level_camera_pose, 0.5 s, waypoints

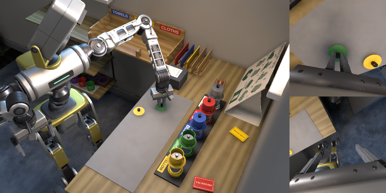R -402 860 594, 0 100 0, -72 0 -69, 110. L 72 1175 1053, 0 100 0, -96 0 -28, 14. Base. Camera 1209, -1 73 69, 100 2 0
R399715398500600500428500431110 L518794513500600500404500472014 B500500500

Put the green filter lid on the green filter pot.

L523778500500600500404500472009
